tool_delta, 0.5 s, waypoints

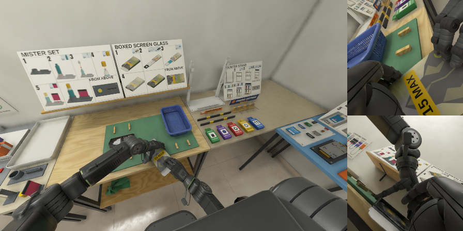R -31 638 243, -62 58 53, -44 -82 38, 52, tips 13 7 104, 18 71 105, 4 71 105, -11 72 103, -23 71 92. L -96 638 321, 3 100 -5, -75 -1 -67, 81, tips 12 14 102, 17 -91 103, 3 -90 105, -10 -90 102, -23 -85 87. Base. Camera 662, 0 71 71, 100 0 0

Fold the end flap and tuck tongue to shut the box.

R498538488500500500460t502533493i499484498m500491499r500494500l500497500 L500500503500500500496t501482504i501510503m499505500r500503501l500500500 B500500500
